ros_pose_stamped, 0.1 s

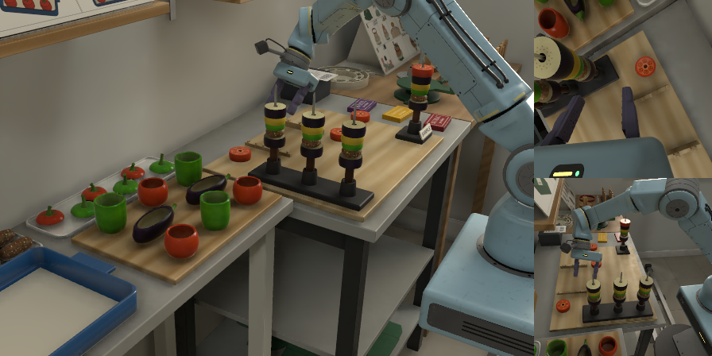R 644 -80 157, 20 58 -79, 94 -33 0, 58. Camera -20 1098 636, 45 -78 -45, -86 -51 2
pose: {position: {x: 0.6440, y: -0.0805, z: 0.1568}, orientation: {x: -0.772, y: -0.549, z: -0.262, w: 0.187}}
gripper: {position: 0.0579}

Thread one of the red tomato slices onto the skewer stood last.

pose: {position: {x: 0.6766, y: -0.0821, z: 0.1268}, orientation: {x: -0.811, y: -0.491, z: -0.271, w: 0.164}}
